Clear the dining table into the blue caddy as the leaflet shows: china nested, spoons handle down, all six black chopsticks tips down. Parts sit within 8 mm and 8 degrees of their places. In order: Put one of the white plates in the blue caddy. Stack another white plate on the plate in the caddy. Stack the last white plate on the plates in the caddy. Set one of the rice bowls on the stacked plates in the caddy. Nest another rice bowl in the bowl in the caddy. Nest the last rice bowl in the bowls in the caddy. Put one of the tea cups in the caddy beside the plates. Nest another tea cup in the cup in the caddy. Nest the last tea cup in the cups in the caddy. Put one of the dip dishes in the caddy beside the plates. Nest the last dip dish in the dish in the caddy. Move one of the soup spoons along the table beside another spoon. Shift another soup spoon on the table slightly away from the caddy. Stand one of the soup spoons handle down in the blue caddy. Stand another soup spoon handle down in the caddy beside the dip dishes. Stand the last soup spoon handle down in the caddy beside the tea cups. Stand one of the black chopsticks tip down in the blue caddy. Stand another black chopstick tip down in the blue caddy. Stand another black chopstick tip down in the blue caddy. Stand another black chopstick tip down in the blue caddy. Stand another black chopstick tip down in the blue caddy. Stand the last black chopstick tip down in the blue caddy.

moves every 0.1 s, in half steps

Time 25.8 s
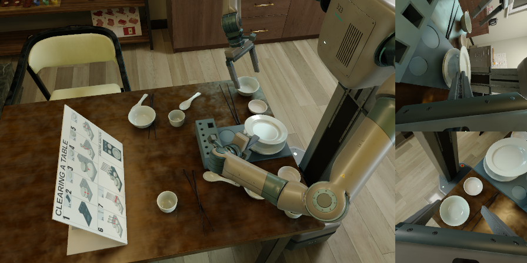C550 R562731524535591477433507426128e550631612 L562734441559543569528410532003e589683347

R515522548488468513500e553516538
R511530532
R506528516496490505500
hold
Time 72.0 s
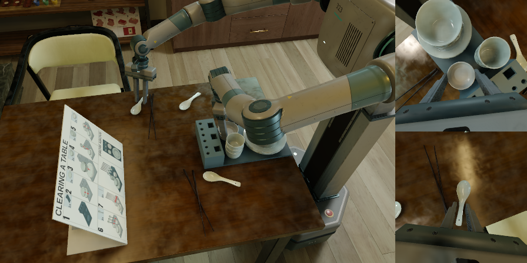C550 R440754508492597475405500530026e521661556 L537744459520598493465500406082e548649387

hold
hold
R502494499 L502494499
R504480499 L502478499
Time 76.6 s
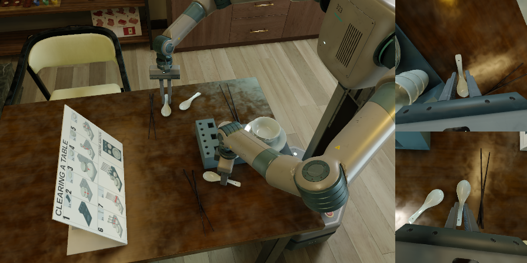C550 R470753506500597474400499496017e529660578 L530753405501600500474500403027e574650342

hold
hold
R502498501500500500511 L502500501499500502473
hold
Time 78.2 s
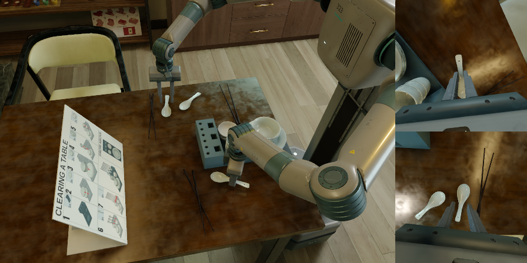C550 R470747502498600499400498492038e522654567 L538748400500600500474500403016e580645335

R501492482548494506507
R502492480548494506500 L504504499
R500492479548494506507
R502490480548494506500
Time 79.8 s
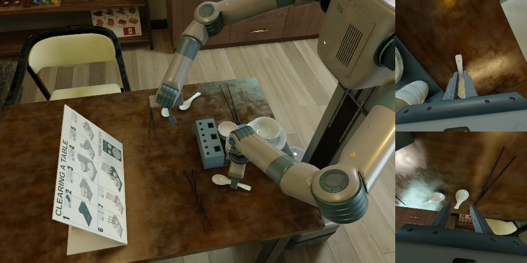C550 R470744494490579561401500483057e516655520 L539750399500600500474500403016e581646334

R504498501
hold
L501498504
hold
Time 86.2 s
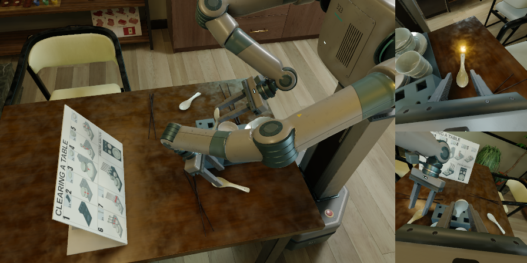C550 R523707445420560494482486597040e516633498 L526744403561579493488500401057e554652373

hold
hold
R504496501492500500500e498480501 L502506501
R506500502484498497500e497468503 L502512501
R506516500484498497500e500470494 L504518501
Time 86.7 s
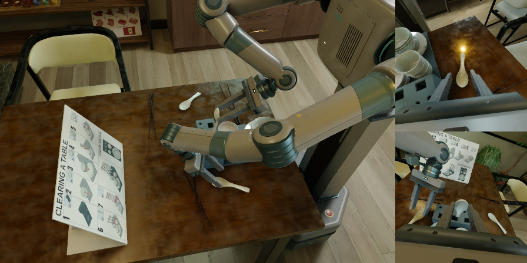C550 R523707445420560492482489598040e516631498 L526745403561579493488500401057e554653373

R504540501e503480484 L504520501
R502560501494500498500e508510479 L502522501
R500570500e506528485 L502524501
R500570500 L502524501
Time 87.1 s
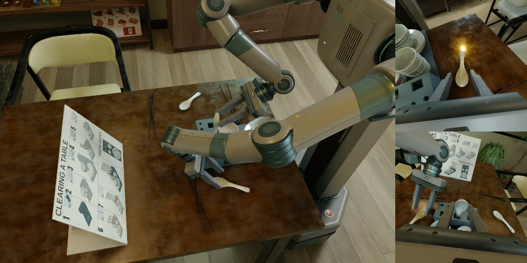C550 R523715445421560489481494598040e517631495 L526748403561579493488500401057e554655375

R499562502 L501522502
R499552502 L501520502
R501542502 L503516503
R502526501 L504514501
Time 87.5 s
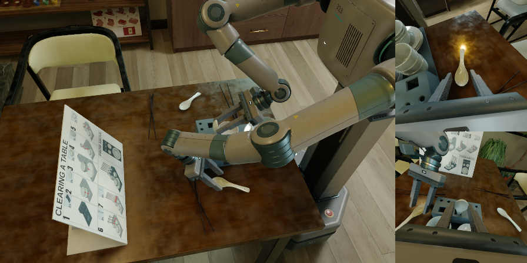C550 R522723445421560489481494598040e518638494 L526752403561579493488500401057e554658377

L504512501
hold
hold
L502500501
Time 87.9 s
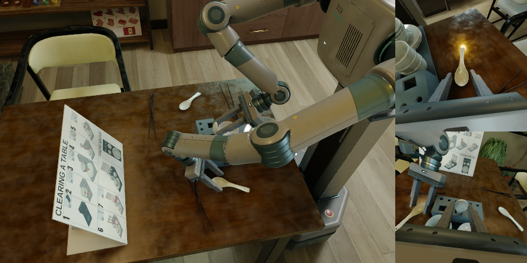C550 R523726445421561488481494598040e518639494 L526754403561579493488500401057e554659378

R501498502500500500511 L502498501500500500465
L502498501
hold
hold
R504496501 L502494501
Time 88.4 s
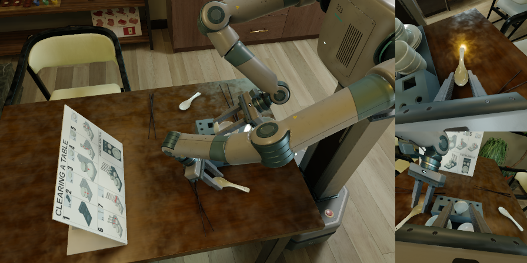C550 R522726445421561488481494598051e518639494 L526754403561579493488500401041e554659378

R514482502 L502478501
R526464505 L502454501
R535438510503498497500e497460497 L501420502499498502500e494448469
R532420518504498493500e488436511 L503390505e492428462
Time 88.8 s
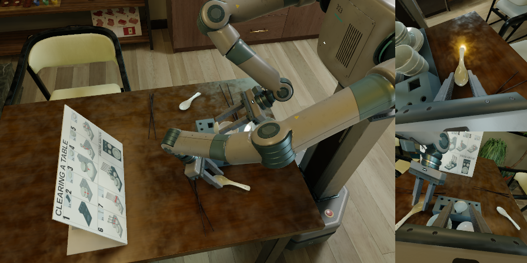C550 R525721446422561488481494598051e518637494 L526748403561579493488500401041e554655375

R514422531511494482500 L502368509499498504500e496414455
R491436545517490472500 L502358513500498506500e502410451
R474454555521486464500 L503356520500496513500e504408449
R466468559522484459500 L500356527501496517500e513406448
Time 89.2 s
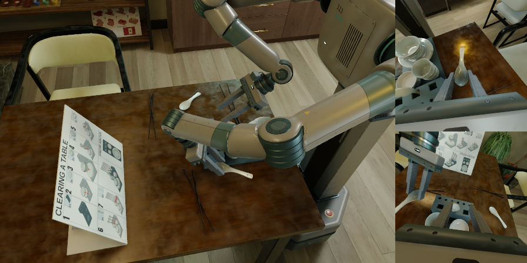C550 R526712450428569490477490597051e514622503 L526730404558581493489500401041e554640366

R464476560525484457500 L500360537501494525500e514404452
R464482558523484457503 L499364546501492532500
R464488558523484457500 L501378552503492538500
R464494558523484457500 L500392558504490543500
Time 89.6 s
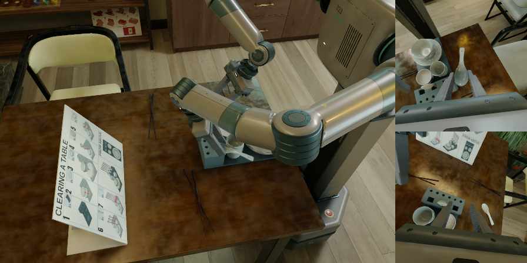C550 R519708461449586496464483592054e512608524 L525706410543590495493498400041e557625357

R464500560523484457500 L497414562504490545500e521428471
R464506560523484457500 L496430563503490547500
R464512560523484457500 L494444565503490549500
R464518560523484457500 L494454563503490549500
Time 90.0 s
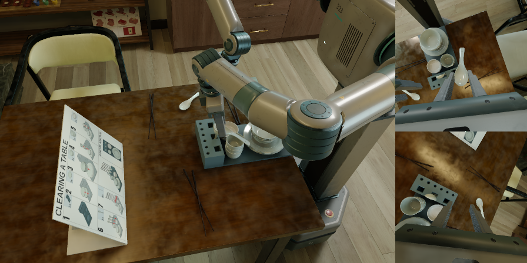C550 R513709470471595505452481585054e513602538 L524694420518598498499498400041e561614353

R466522561523484457500 L494464563503488549500
R465528563523484457500 L494470563504490549500
R465534563523484457500 L496478563504490549500
R463540562523482457500 L496482563504490549500e489480522
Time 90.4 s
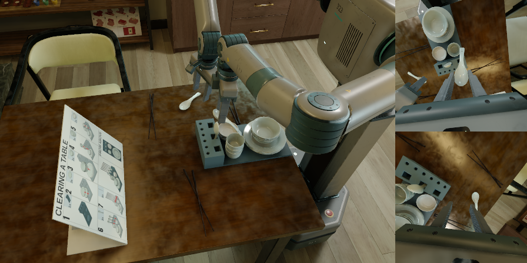C550 R507713479490598515441482579054e513604543 L523690429495600499505499400041e561609353

R463544562524482459500 L496486563504490549500e485480529
R463550562524482459500 L496488563504490549500e478490539
R463556562524484459500 L497490562503490549500
R463560564524484459500 L497490562503490549500
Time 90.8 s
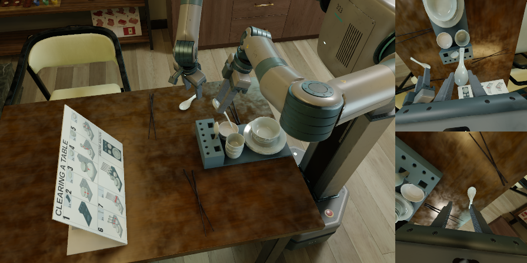C550 R501720489511595528431487571054e512614540 L522688438468595499510502401041e558606359

R463568564525484457500 L497494562503490549500
R463572562524484459500 L497498562504490549500
R467578555521484464500e503616432 L497504562504490551500
R475578545517488472500e508620436 L499514562504490551500
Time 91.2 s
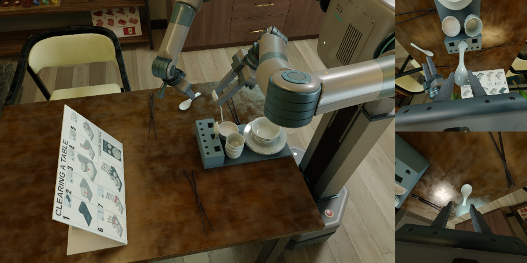C550 R493733500531584544422496563054e511629531 L521688449442581497515507401041e551610370

R485570531512490481500 L499536560503492549500
R492554519 L500560556502492544500
R497534510 L504576545502494536500
L504582530503496526500
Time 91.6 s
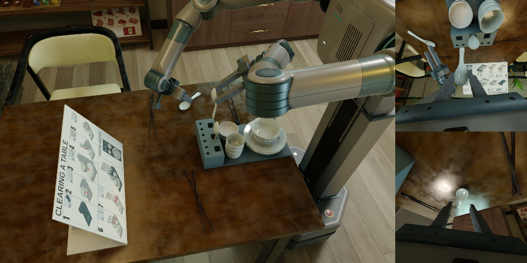C550 R491742504537579549420501560054e512641525 L520694457426567495517512402041e544623387

L504572516502498515500
L505556506
L504534501
hold
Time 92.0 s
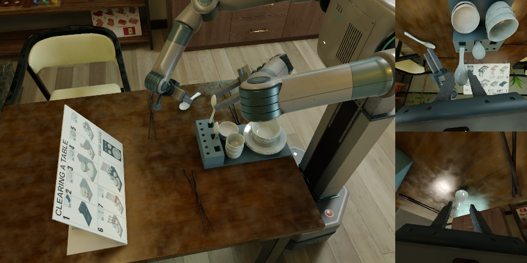C550 R491744504536579549419500559054e512642525 L520706460420560494518514403041e544633392

hold
hold
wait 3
R503496497 L503498497
hold
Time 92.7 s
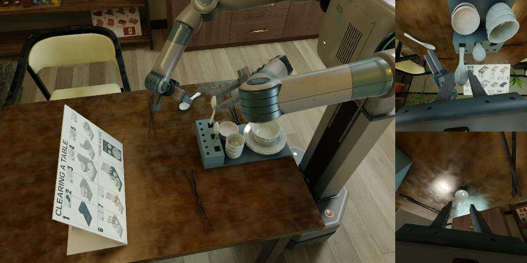C550 R491744504536579549419500559054e512642525 L520707460420560494517514403041e544634392

L503498497
hold
hold
hold
R504506499 L502518499
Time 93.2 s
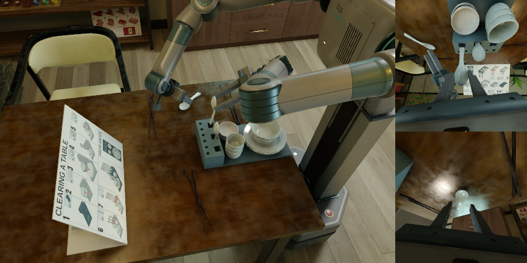C550 R491744504536579549419500559054e512642524 L520707460420560494517514403041e544634392

R504514499 L502540499
R506522500 L502562499
R504526499 L501572498
R504528499 L502570499
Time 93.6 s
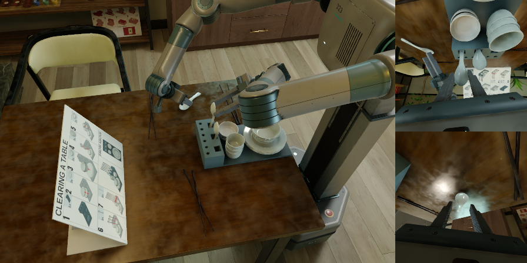C550 R491747504536579549419500559054e513644524 L520715460420560494518514403041e545640393

R504528499 L502564499500500500500
R504524499 L502552499
R504522499 L502542499
R504518499 L502528499
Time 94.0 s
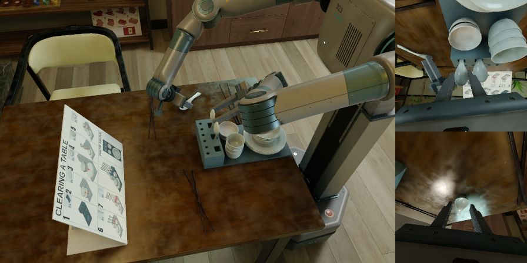C550 R492752503536579549419500559054e514648522 L520725459420560494518514403041e546646394

R502516499
L502504501
hold
R502500501
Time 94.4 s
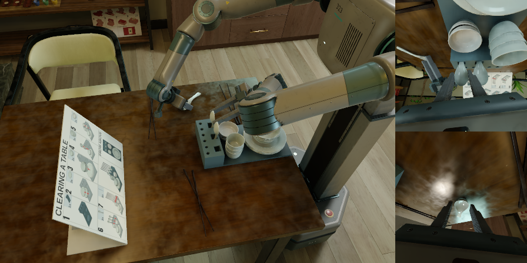C550 R492754503536579549419500559054e514650521 L520726460420560494518514403041e546648394

R502498501500500500467 L502498501500500500510
hold
hold
L502498499
R504494499 L504496499
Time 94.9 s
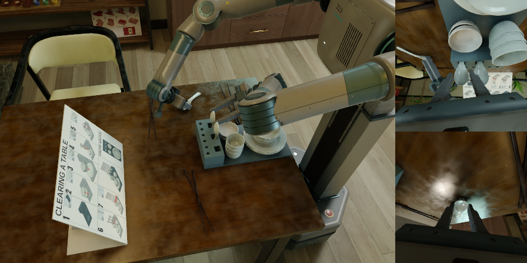C550 R491754503536579549419500559041e514650521 L520726460420560494518514403051e546648394

R504478499 L515482500e497488503
R504454499 L527462500500498500500e494480505
R502418499 L537430494502496499500e492460498
R503388497499502502500 L536402483503492497500e494450484
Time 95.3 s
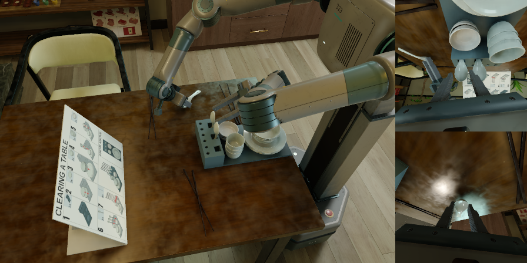C550 R492748503536579549419500559041e513645523 L523722460420560494518514403051e545645395

R506368493499502504500 L522384461509482492500e499434454
R510358488496504505500 L506380437512472487500
R514354479495504509500 L491380418515464484500e511398412
R517354472492506512500 L483382410518460482491
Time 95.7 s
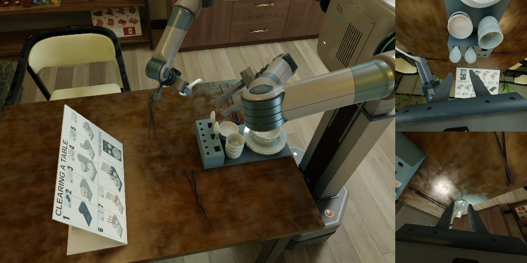C550 R492727502534581547420498560041e511629531 L524703452425566488531518407051e545634386

R521358462489508518500 L481386407520458483500
R525364455486512521500 L482394405520456483493e537380402
R531372444481514528500 L482408405520456481500
R534382435480516532500 L482420405520456481493
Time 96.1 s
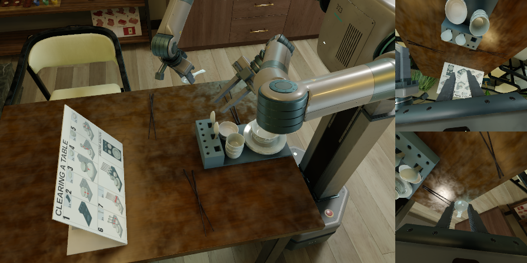C550 R495708496528587541423494564041e512612539 L521688439435573480551523417035e551616370

R538398428477516537500 L483440408520456481500
R537414423477518537500e519422522 L482456405520456481492
R537430423474518538500e519428514 L482476405520456481500
R537442423474518538500e517438505 L481494407521456479492
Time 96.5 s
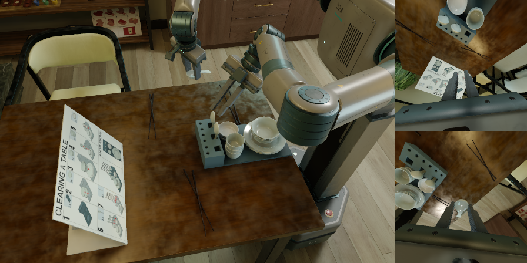C550 R501691483510596526432487572041e515598544 L518679422451583474574524437020e559610356

R537452423474516538500 L481516407520456481500
R537462423474516540500 L483536410520456481500
R537470423474516540500 L483560410520458481500
R537476423474518540500 L482580411520458481500
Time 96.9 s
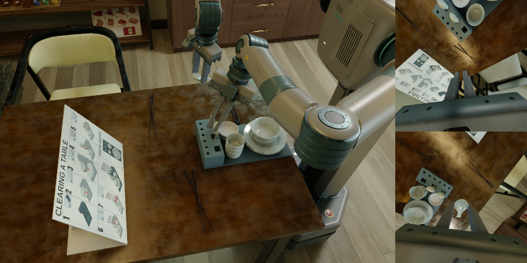C550 R506685471490599512442484580041e517589543 L515683407467591474589521460012e566614346

R537480421474518538500 L483600414520460483500
R535484423474518538500 L484614418520460483500
R535486423474516540500 L485624423517462484500e527574472
R536490425474516540500 L485628429517464486500e522574481
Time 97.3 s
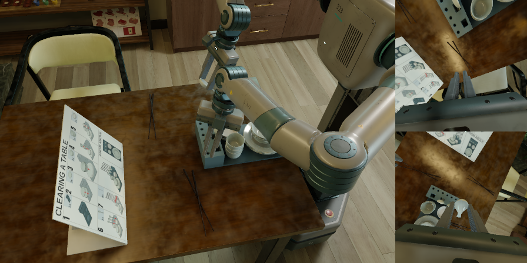C550 R512682459469595501454484588041e518585535 L512701394482596479597514483012e572625339

R536492425474516540500 L487630432515466486500e521572485
R536496427474516540500 L488632434515468486500e517574492
R536502427474516540500 L486632433514468487500e513576500
R536508427474516540500 L485630435514468487500e512572503
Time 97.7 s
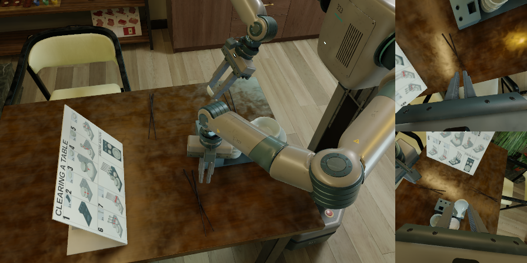C550 R516682449451587493464487592041e518585520 L510719385493598484600507500012e575637337

R538520428474518540500 L488622447514472489500
R537534430474518540500e516564344 L493608460510478493500
R536562433474516538500e521592342 L495586476
R534584441477512535500e524612353 L498560487502494499500
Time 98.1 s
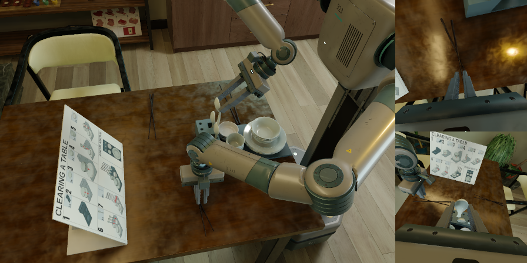C550 R522687436430571487477495597041e520593496 L508740375501600491599500515012e576647339

R527596458482508526500e521618385 L499534496
R518594474489506518500e515604421
R512578489 L501504504
R507558498
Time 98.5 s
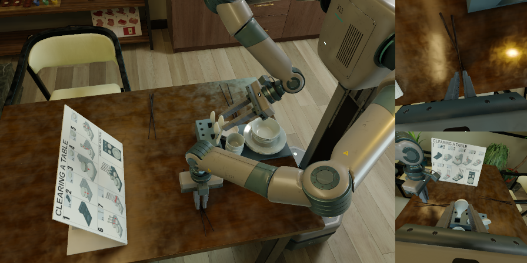C550 R525702430422561485481500598041e524610480 L507745374502600492599500516012e576649340

R504534501
hold
hold
hold
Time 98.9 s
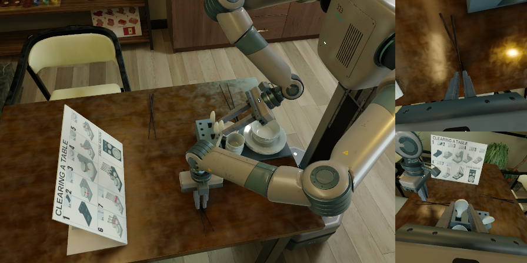C550 R526706430422560485481500598041e524615479 L507745375501600492599500516012e576649340

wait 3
R501500504 L501496504
R500500506
hold
R501498504
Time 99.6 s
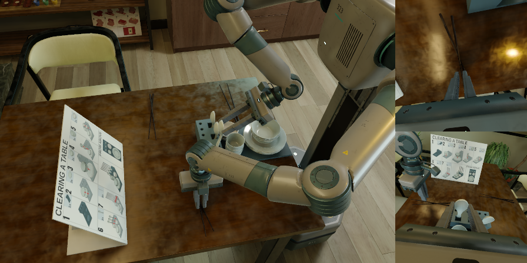C550 R526707430422561485481500598041e524615479 L507745375501600492599500516012e576649340

hold
hold
R503510503
R503524503498502501500
R504544501
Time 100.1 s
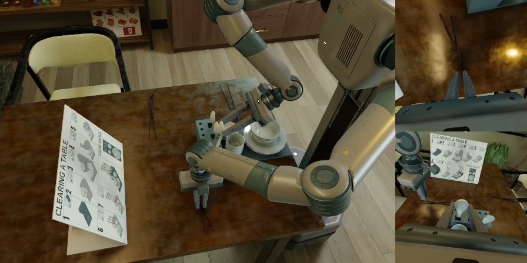C550 R526709430422560485482500598041e524616479 L507745375501600492599500516012e576649340

R502556501e496560499
R499562502e495578511
R499558502e494570513
R499552504
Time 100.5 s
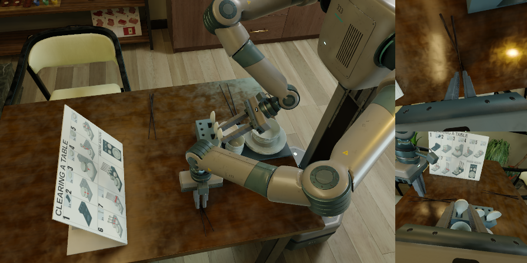C550 R525717430421560486482500598041e523627479 L507745375501600492599500516012e576649340

R501548504
R501540502
R502530501
R501520502
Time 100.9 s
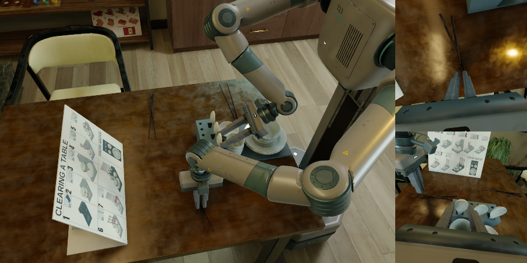C550 R525725430421560486482501598041e524633479 L507745375501600492599500516012e576649340

R501510502500500500510
hold
hold
hold
R503496503
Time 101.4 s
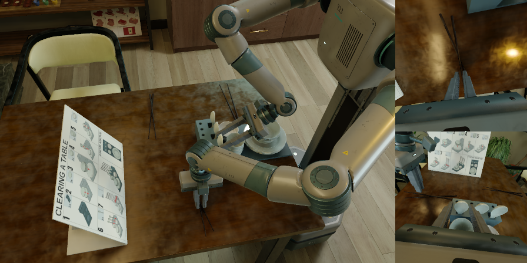C550 R525726430421560486482500598051e524634479 L507745375501600492599500516012e576649340

R513482504
R525464507
R530442511501498498500
R527428516502494499500e491444508
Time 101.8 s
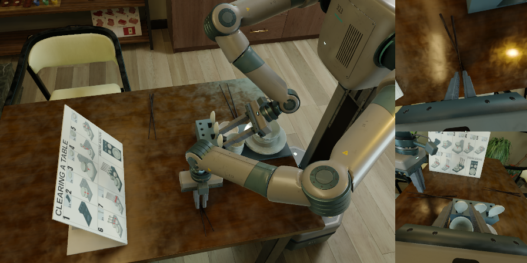C550 R527723430421560486482500598051e524632479 L507745375502600492599500516012e576649340

R501430532507486496500e477422537
R473444548513476491500e467406572
R447460562518468489500e456394608
R432472570518462487493
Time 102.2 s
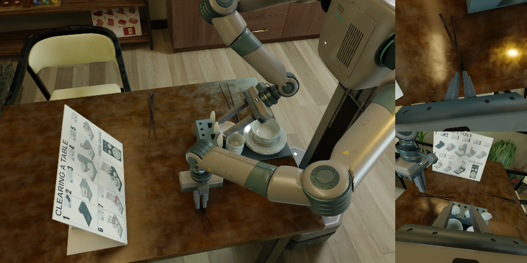C550 R526712436426564481471496596051e519619488 L507745375501600492599500516012e575649340

R426480574521460485500e455416668
R424484576522458483494e461440697
R423490578522458483500e472464711
R423494578521456485493e486480713
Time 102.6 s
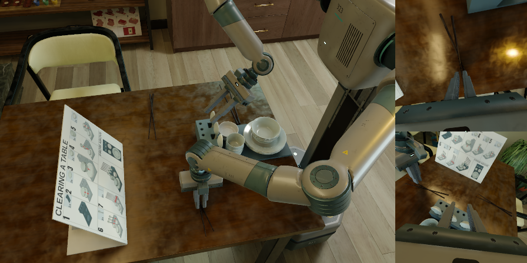C550 R513710448437573474450488586038e513608515 L507745375501600492599500516012e576649340

R423498578521456485500e500486700
R423502578521456485493e513492685
R423506578521456485500e521494662
R423510578521456485493e526496639
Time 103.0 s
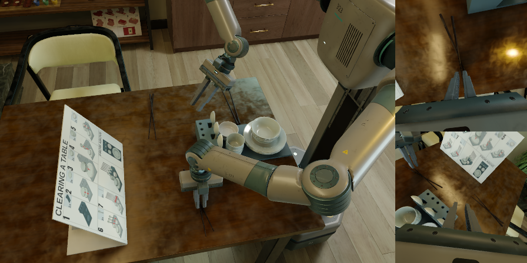C550 R502711458448580470433483572024e513606545 L507745375501600492599500516012e576649340

R423514578521456485500e527502620
R423518578521458485497e525508599
R423524578521458485500e521512577
R425528578519458485500e514500544
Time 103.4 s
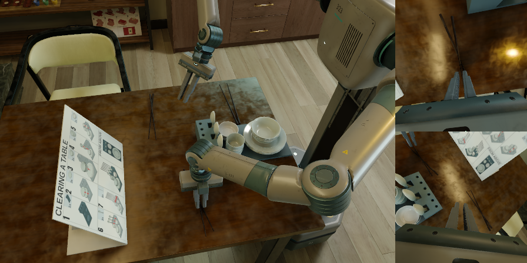C550 R488714472464588470415482550014e517606563 L507745375501600491599500516012e576649340

R425532578519458485500e508488517
R424532574518458487500e500500500
R424536574520458487500e497540510
R424542576520458487500e496584520
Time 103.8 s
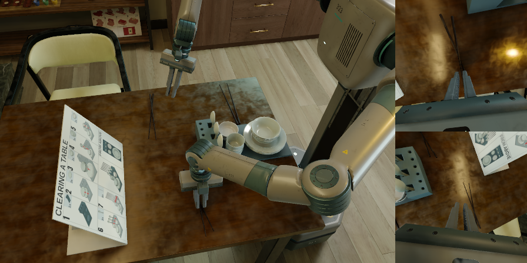C550 R475720484478594473405485527014e518607566 L507745375501600492599500516012e576649340

R427552581521458485500e496604515
R428558583522456483500e490602493 L501498502
R427564585522456483500e483590464
R427564581521456485500e481582444
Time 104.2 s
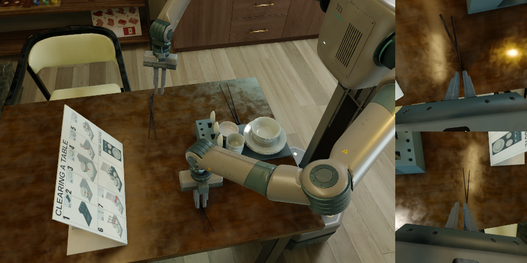C550 R464728496490598480401491506014e517622567 L507745375501600491599500516012e576649340

R436568571518462489500
R448570558515468492500
R465564540512478495500
R483552524
